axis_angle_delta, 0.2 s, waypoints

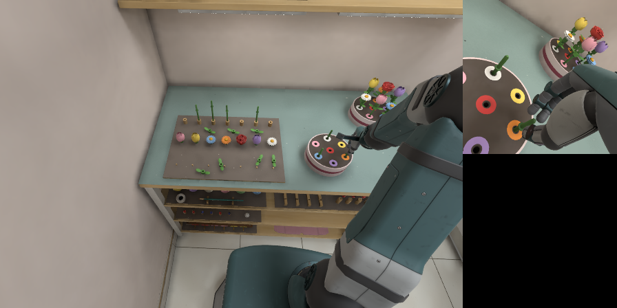R 555 -185 118, 0 0 -100, 93 -38 0, 14, tips 15 32 125, 24 62 126, 6 61 125. Camera 11 183 790, 56 8 -82, 14 -99 0

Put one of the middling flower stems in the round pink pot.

position: 1.1 2.2 2.0; rotation: 0.00 -0.01 1.00 2.5; gripper: 1.6; thumb: 0.0 -0.1 0.0; index: 0.0 0.0 0.0; middle: 0.0 0.2 0.0
